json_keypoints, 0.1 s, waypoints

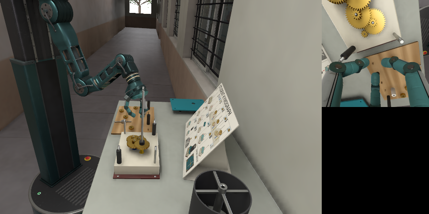R 483 55 140, 7 8 -99, -95 32 -4, 29, tips 0 -23 152, 20 11 152, -20 11 152. Base. Camera 954 -629 586, -42 80 -44, 87 49 6
{"arm": {"points": [474.3, 45.6, 259.6, 505.9, 46.8, 141.3, 459.5, 62.5, 139.2], "thumb": [0.0, -23.0, 152.2], "index": [19.6, 11.3, 151.9], "middle": [-19.7, 11.4, 152.3]}, "base": [0.0, 0.0, 0.000]}

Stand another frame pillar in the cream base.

{"arm": {"points": [461.4, 113.3, 244.4, 493.3, 120.4, 126.5, 446.7, 130.9, 124.2], "thumb": [0.0, -22.5, 152.2], "index": [19.6, 11.5, 151.9], "middle": [-19.8, 11.5, 152.2]}, "base": [-0.8, 0.0, 0.001]}
